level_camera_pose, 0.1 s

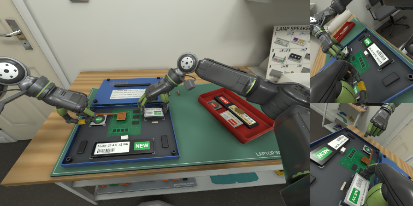R -2 376 355, -6 99 -11, -100 -7 -7, 73, tips 15 5 124, 24 93 125, 6 94 125, -10 43 56, -22 42 51. L -249 350 273, 1 100 1, -100 1 -8, 10, tips 17 -29 107, 18 -63 108, 6 -45 63, -10 -43 55, -22 -42 50. Base. Head -7 43. Camera 1203, 0 68 73, 100 0 0
R499594339494599489400493493073t500500500i500500500m500500500r500500500l500500500 L438587318501600501400501492010t500500500i500500500m500500500r500500500l500500500 B500500500 E500500

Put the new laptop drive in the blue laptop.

R500595339494599489400493493058t501516500i499492501m500492499l501499501 L438587318501600501400501492000t500492496i502510495l501500500
